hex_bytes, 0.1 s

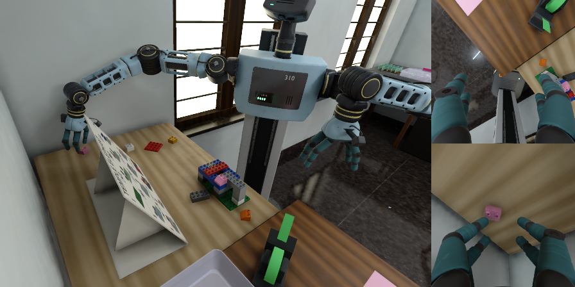R -520 566 834, -21 98 -1, 4 0 -100, 45, tips 19 -31 131, 19 31 131, -19 30 131, -19 -31 131. L 342 372 545, 0 100 1, -100 0 0, 112, tips 19 66 131, 19 -66 131, -19 -66 131, -19 66 131. Base. Camera 624, 4 53 85, 100 -8 0

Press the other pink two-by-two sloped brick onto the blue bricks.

7CC7BC7D08258028AA989800800800800800800800800800800800800800800800800800800000800800800800800800800800800800800800800800800
